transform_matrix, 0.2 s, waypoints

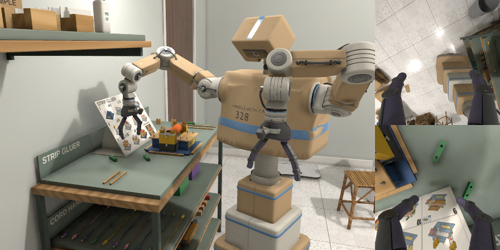R 243 -605 923, -1 0 -100, 100 1 -1, 78, tips 0 -47 146, 0 47 146. L 391 220 995, 0 0 -100, 0 -100 0, 126, tips 0 75 146, 0 -74 147. Base. Camera 1228 627 1354, -73 -64 -24, -66 75 -1
right matrix: -0.009 1.000 -0.011 0.243 1.000 0.009 -0.001 -0.605 -0.001 -0.011 -1.000 0.923; gripper: 0.078; thumb: 0.000 -0.047 0.146; index: 0.000 0.047 0.146
left matrix: 1.000 0.001 -0.002 0.391 0.001 -1.000 0.000 0.220 -0.002 0.000 -1.000 0.995; gripper: 0.126; thumb: 0.000 0.075 0.146; index: 0.000 -0.074 0.147
base: 0.000 0.000 0.000

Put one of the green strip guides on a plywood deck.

right matrix: 0.030 1.000 -0.003 0.259 1.000 -0.030 -0.004 -0.606 -0.004 -0.003 -1.000 0.923; gripper: 0.076; thumb: 0.000 -0.050 0.146; index: 0.000 0.039 0.146
left matrix: 1.000 0.001 -0.004 0.391 0.001 -1.000 -0.001 0.219 -0.004 0.001 -1.000 0.995
